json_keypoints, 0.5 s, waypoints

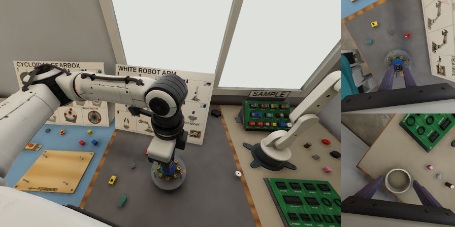R 496 -591 30, 0 0 -100, 67 74 0, 108. L 322 88 101, 0 0 -100, 100 0 0, 29. Base. Head 18 44. Camera 148 25 492, 69 22 -69, 31 -95 0
{"right": {"points": [496.8, -591.2, 150.5, 453.2, -638.2, 30.5, 539.6, -543.5, 30.5]}, "left": {"points": [322.8, 88.2, 221.1, 346.7, 88.4, 101.1, 298.1, 88.5, 101.2]}, "base": [0.0, 0.0, 0.000], "head": [0.313, 0.760]}

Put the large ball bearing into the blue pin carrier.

{"right": {"points": [496.4, -590.9, 143.5, 453.2, -638.2, 23.5, 539.6, -543.5, 23.5]}, "left": {"points": [322.7, 88.3, 204.4, 332.3, 88.4, 84.3, 312.3, 88.4, 84.4]}, "base": [-0.1, 0.0, 0.000], "head": [0.311, 0.760]}
